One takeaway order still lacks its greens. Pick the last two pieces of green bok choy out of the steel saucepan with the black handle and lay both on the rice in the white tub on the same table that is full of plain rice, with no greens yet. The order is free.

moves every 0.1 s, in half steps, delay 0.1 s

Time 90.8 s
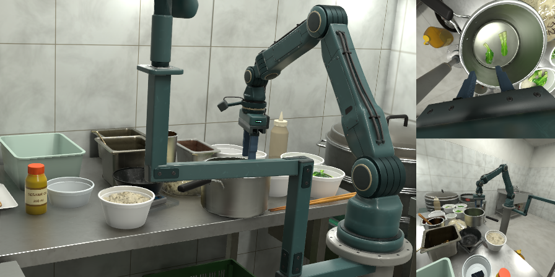C513 R531612657499600499469501595044

R467580513502454502500
R483574506502470502500
R494558501500486500500
R500540500
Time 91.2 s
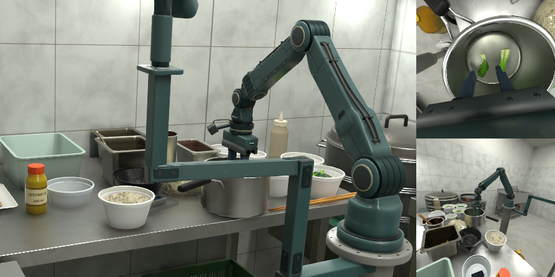C513 R526627659499600499447500585044

R500520502
hold
hold
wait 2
R500516500
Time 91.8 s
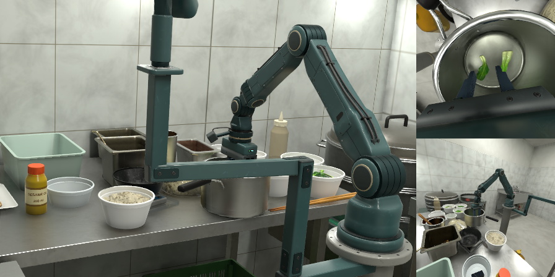C513 R526629659499600499447500585044

R500534500500502500500
R498554498
R498562498500504500500
R498560498
